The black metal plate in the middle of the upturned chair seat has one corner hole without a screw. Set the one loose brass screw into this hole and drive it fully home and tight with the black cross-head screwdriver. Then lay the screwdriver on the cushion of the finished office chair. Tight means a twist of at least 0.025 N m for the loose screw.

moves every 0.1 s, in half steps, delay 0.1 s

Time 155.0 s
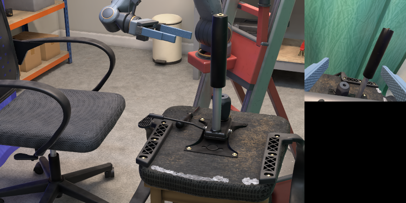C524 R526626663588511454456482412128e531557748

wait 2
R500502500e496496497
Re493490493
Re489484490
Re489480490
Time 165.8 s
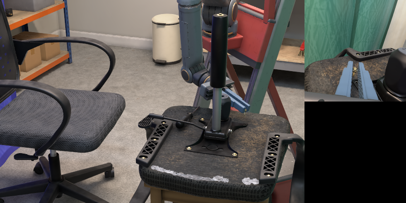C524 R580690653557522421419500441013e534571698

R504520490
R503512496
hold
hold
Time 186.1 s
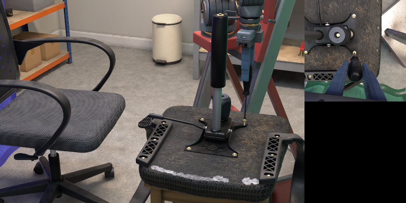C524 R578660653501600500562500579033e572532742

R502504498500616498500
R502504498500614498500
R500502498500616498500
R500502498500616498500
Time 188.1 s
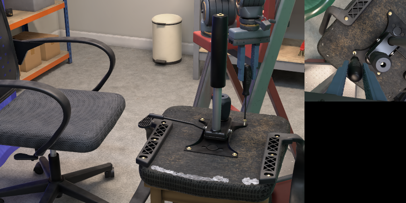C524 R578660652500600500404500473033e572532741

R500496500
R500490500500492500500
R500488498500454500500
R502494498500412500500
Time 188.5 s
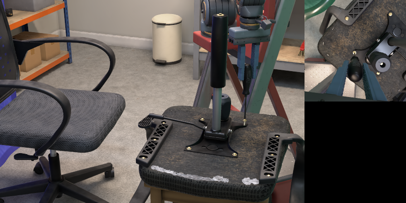C524 R578659652500600500408500461033e572532741

R502498500500388502500
R502498500500384502500
R502498500500384502500
R502500500502386502500
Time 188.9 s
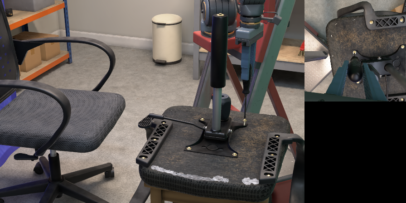C524 R578659652500600500467500406033e572532741

R504500503502386502500
R502500502500384500500
R502500502500384500500
R500498502500384502500
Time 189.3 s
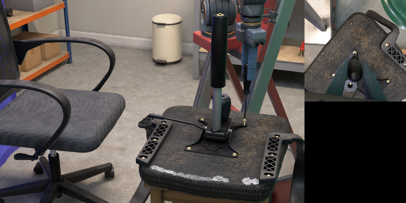C524 R578659652500600500548500412033e572532741

R499500504500386502500
R499500504500386502500
R500500502500384502500
R500498502500386502500
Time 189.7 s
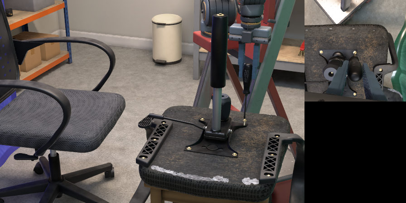C524 R579659653500600500597500476033e572532742

R497500504502386502500
R497500504500384502500
R498500502500384502500
R496498499500384502500
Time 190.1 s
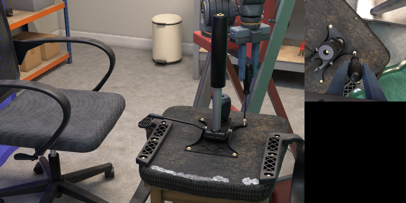C524 R578659653500600500583500556033e572532742

R496498499500384502500
R498498500500386502500
R498500500500386502500
R498500498500386502500
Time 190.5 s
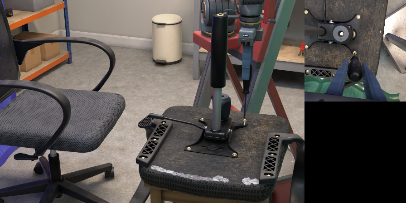C524 R578659653500600500514500599033e572532742

R498500498500384502500
R498500498500382502500
R498500498500384500500
R500498498500384500500
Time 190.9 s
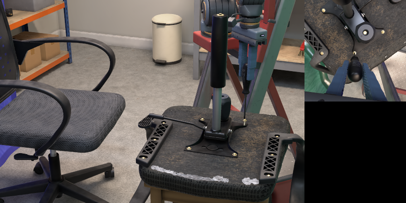C524 R577659652500600500435500576033e572532742

R500498498500386502500
R500500498500392502500
R500506498500430500500
R500512500500480500500
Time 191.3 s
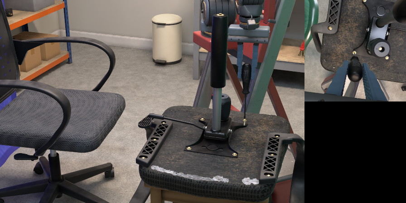C524 R577659652500600500402500519033e572532741

R500508502500542500500
R500502502500590500500
R500502502500612498500
R500502502500618498500
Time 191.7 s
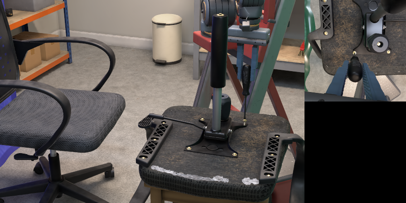C524 R577660652500600500421500562033e572532741

R502502502500616500500
R502502502500616500500
R502502502498616500500
R502502502498618498500
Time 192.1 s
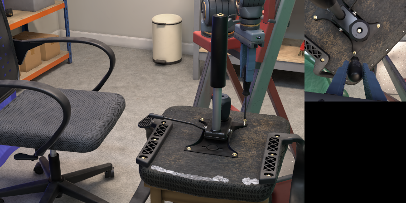C524 R577660653500600500493500600033e572532741

R502502500500618498500
R502502500500616498500
R502502500500618500500
R502502500500618500500
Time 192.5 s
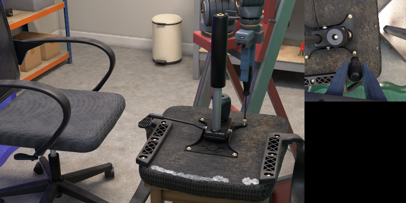C524 R578660653500600500570500571033e572532741

R500502498500616498500
R500502498500616500500
R500502498500616500500
R500502498500616500500
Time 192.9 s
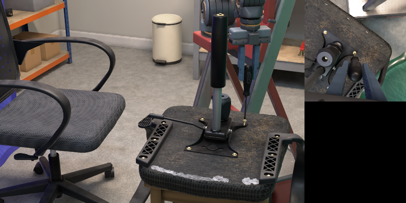C524 R578660653500600500600500497033e572532741

R500502498500618500500
R500502498500616500500
R498502500500616500500
R498502500500616498500
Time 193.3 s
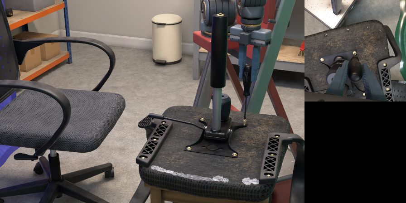C524 R579661652500600500564500423033e572532741

R498502500500616500500
R498502500500616500500
R498502500500616498500
R496502499500616498500
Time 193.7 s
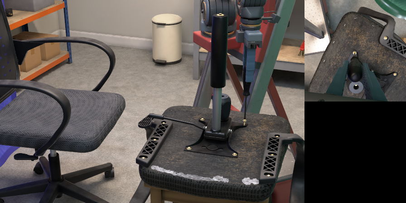C524 R578661652500600499496499400033e572532741

R498502500502616498500
R498502500500616498500
R498502502500616498500
R498502502500608498500
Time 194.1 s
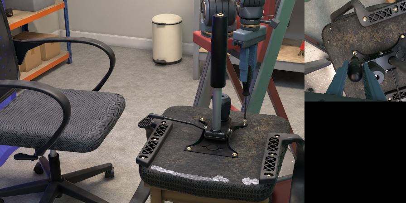C524 R578661652500600499417500445033e572532741

R498502500500570500500
R500502500500528500500
hold
hold
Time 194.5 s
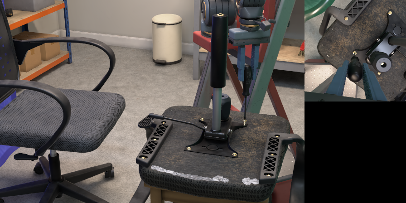C524 R578661652500600500404500473033e572532740

R500496500
R500490500500490500500
R500488500500452500500
R502494500500410502500
R502498500500388502500
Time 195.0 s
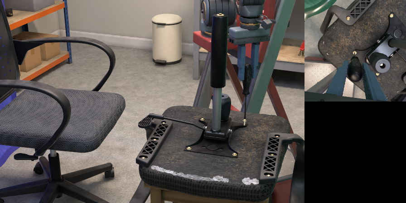C524 R578659652500600500412500452033e572532741

R504500501502386502500
R502500500502386502500
R502500500500384502500
R500498502500384500500
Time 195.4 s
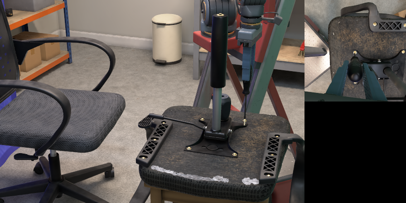C524 R578659652500600500476500403033e572532741

R502498502500384500500
R500500502500384502500
R500500502500384502500
R499500504502386502500
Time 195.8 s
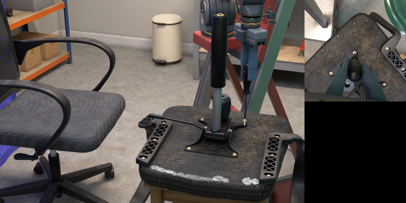C524 R578659652500600500556500417033e572532741

R500498502500384502500
R500498502500384502500
R498500502500386502500
R498500502500384502500
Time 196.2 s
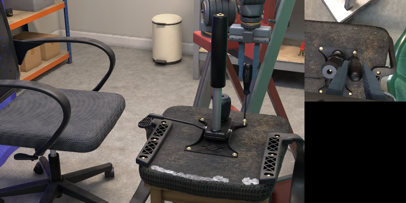C524 R578659653500600500599500486033e572532742

R498500502500384502500
R498498502500386502500
R498500500500386502500
R498500500500384502500
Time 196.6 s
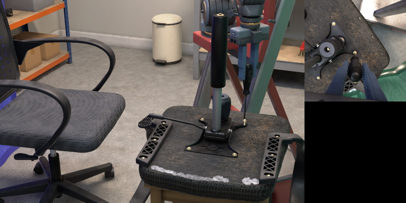C524 R578659653500600500577500564033e572532742

R498500500500384502500
R498498500500386502500
R498498498500386502500
R498500498500384502500
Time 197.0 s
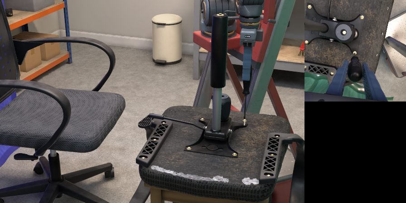C524 R577659653500600500514500599033e572532742

R500500498500384502500
R500500498500384502500
R500498498500384502500
R500500498500386500500
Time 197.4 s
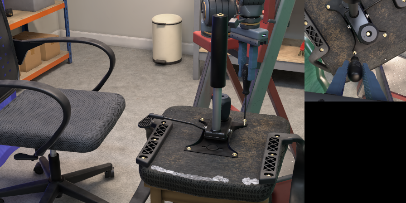C524 R577659652500600500428500569033e572532741

R500500498500392500500
R500506498500432500500
R500510500500480500500
R500508502500542500500
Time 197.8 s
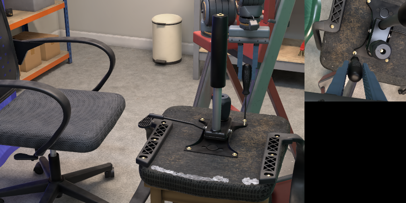C524 R577660652500600500401500515033e572532740

R500502502500588500500
R500504502500612498500
R500504502500618498500
R500504502500616498500
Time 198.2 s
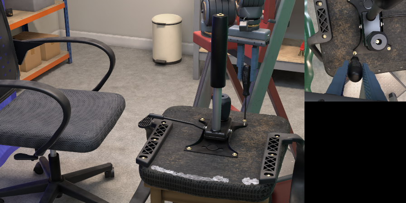C524 R577661652500600500421500562033e572532741

R502502502500618498500
R502502502500618500500
R502504502500618500500
R500504500500616498500
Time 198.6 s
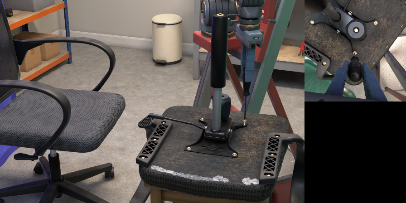C524 R578661653500600500494500600033e572532741

R500504500500618498500
R502502500500616498500
R502502500500616500500
R502502500500616500500
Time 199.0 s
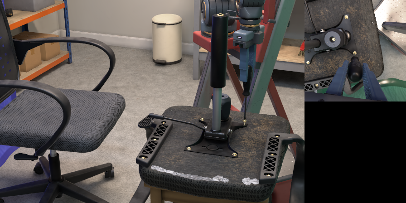C524 R578661653500600500577500564033e572532741

R500504500500616500500
R500504500500616498500
R500504498500616498500
R500504498500616500500
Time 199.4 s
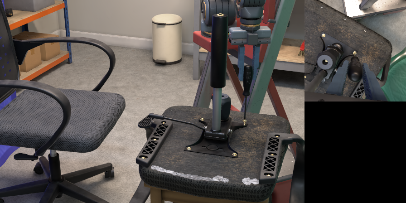C524 R578661653501600500600499496033e572532741

R500502498500616500500
R498502500500616500500
R498504498500616498500
R498504498500618498500
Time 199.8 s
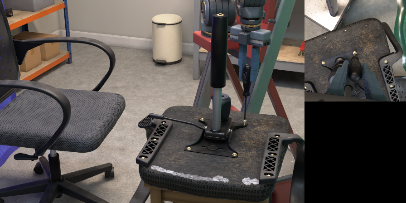C524 R578661652500600500555499417033e572532741

R498504498500616498500
R500504500500616500500
R498504500500614500500
R498504500500614498500
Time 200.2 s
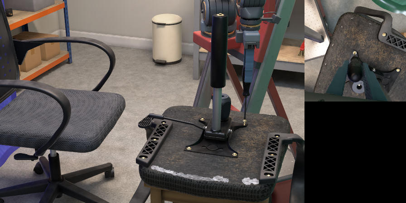C524 R578661652500600500475500403033e572532740

R498504500500616498500
R498504500500616498500
R498504502500608498500
R498504502500570498500
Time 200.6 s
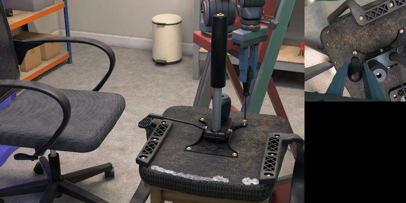C524 R578661652500600500412500453033e572533740

hold
hold
hold
R500496500
R500490500500492500500
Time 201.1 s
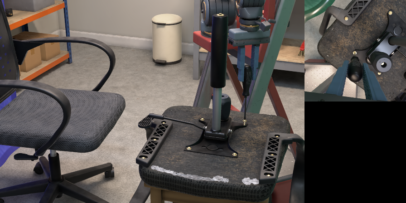C524 R578661652500600500404500473033e572532740

R502488500500454502500
R502494500500410502500
R502498500500388502500
R500500500500384500500
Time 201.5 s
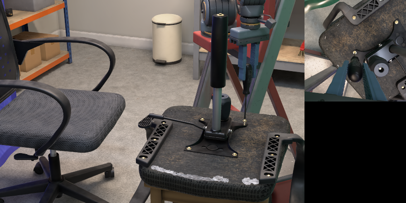C524 R578659652500600500417500444033e572532741

R502498502502384502500
R502500502502386502500
R502500502500384502500
R500500502500384500500
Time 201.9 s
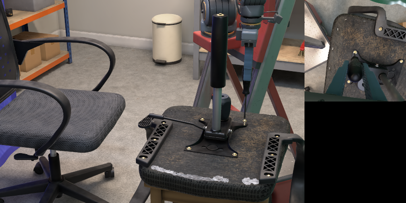C524 R578659652500600500497500400033e572532741

R500498502500386500500
R500498502500386502500
R500498502500384502500
R500500502500384502500
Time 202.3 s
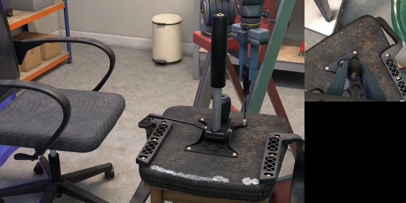C524 R578659653500600500572500431033e572532742

R498500502500386502500
R498500502500386502500
R498500500500384502500
R498500500500384502500
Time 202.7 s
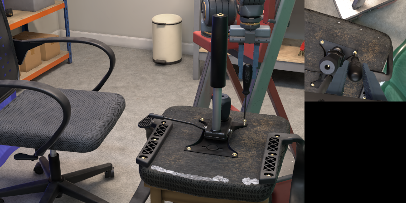C524 R578659653500600500600500496033e572532742

R498498500500384502500
R498498500500384502500
R498500500500386502500
R498500500500384502500
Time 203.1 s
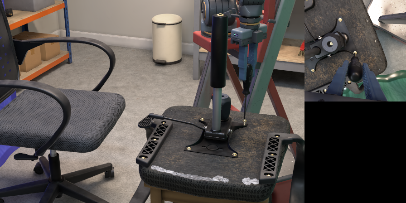C524 R578659653500600500561500579033e572532742

R500500500500386502500
R500500498500386502500
R500500498500384502500
R498498498500384502500
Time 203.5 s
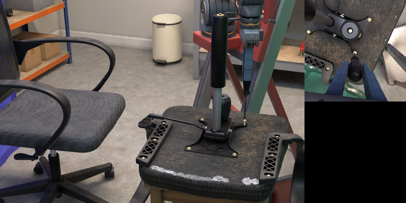C524 R577660652500600500482500598033e572532741

R500498498500384502500
R500500498500384500500
R502500500500384500500
R500500500500394500500
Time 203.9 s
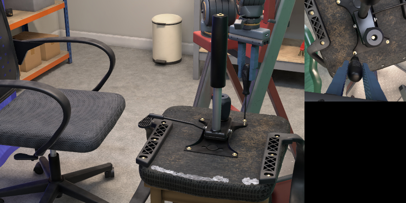C524 R577660652500600500415500553033e572532741

R500504500500430502500
R500512500500482500500
R500508500500542500500
R500502502500588498500
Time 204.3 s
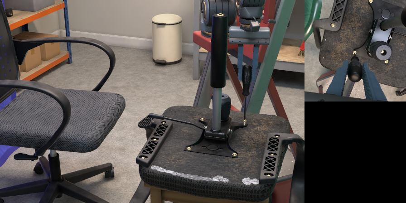C524 R578661652500600500402500519033e572532740

R500502502500612498500
R500502502500616498500
R500504502500616498500
R500504502500618498500
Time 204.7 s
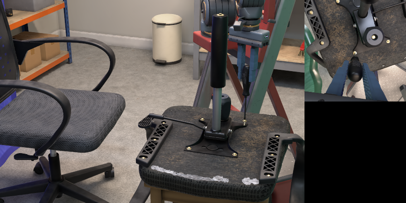C524 R577661652500600500435500576033e572532740

R500504502500618500500
R500504500500618500500
R500502500500618500500
R500502500500618498500
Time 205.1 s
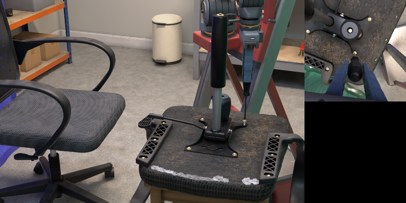C524 R578661653500600500524500597033e572532741

R502502500500618498500
R502502500500618500500
R502502500500616500500
R500502500500616498500
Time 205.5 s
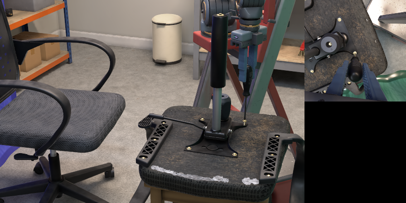C524 R578661653500600500589500546033e572532741

R500502500500616498500
R500502498500618500500
R500502498500616500500
R500502498500616500500
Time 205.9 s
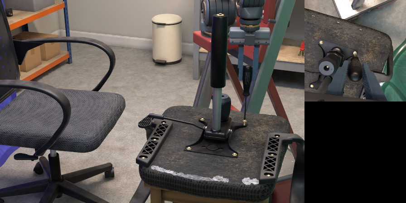C524 R578661653500600500594500465033e572532741

R500502500500616500500
R500502500500616500500
R498502500500616498500
R498502498500616498500
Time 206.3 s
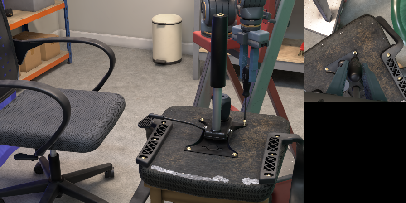C524 R578661652500600500546500411033e572532741

R498502498500616498500
R498502500502614500500
R498502500500616500500
R498502500500616500500
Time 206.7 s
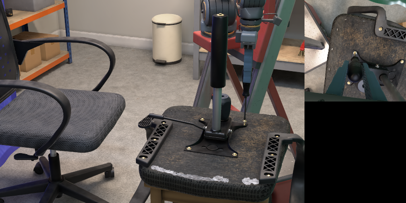C524 R578661652500600500456500410033e572533740

R498502500500616498500
R498502500500608498500
R500502500500570500500
R500502500
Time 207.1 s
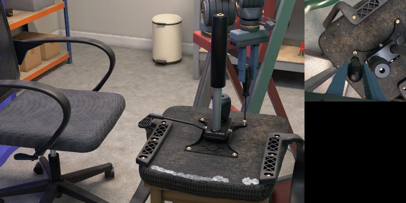C524 R578661652501600500408501462033e572533740

R500502500500504500500
hold
hold
R500496500
R502490502500492500500
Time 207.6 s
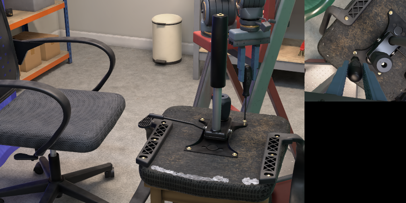C524 R578661652500600500404500473033e572533740

R502488502500452502500
R502492500500410502500
R500498500500390500500
R500500502500386500500
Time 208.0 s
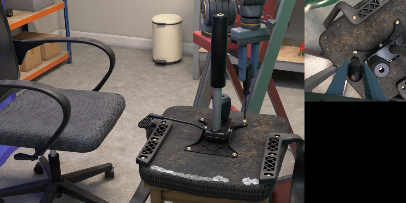C524 R578660652500600500417500443033e572532741

R500500502500384502500
R502498500500384502500
R500500500500384502500
R500500502500386502500
